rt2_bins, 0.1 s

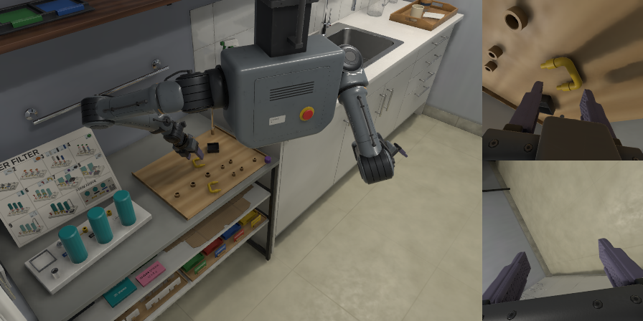R 18 -593 66, -4 -71 -70, -2 70 -71, 94. L 379 197 53, 23 -41 -88, 57 79 -22, 54. Base. Camera -892 445 1118, 71 -26 -65, -35 -94 0

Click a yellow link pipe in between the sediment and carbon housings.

0 128 128 128 128 128 128 0 128 127 128 122 121 116 99 128 128 128
